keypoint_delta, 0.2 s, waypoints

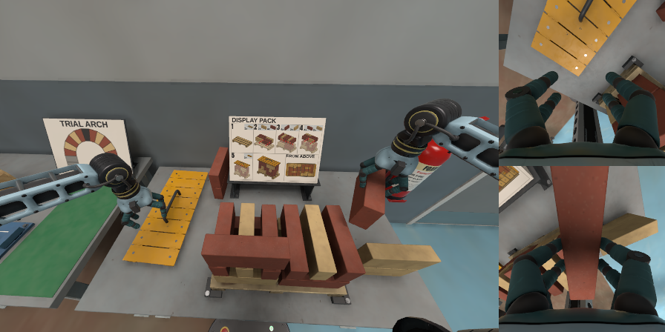R 380 397 315, 1 100 0, 86 -1 -51, 43, tips 18 -30 130, 19 29 131, -19 29 131, -19 -30 131. L -337 513 276, 0 100 -1, 87 1 49, 66, tips 18 41 131, 19 -41 131, -19 -41 131, -19 41 131. Base. Camera 779, 0 71 70, 100 0 0

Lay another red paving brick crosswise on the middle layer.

R467485478516499503479500502t501532487i500455477m500456477r500545477 L500501498504500504495500501i500500500m500499500r500500500 B500500500
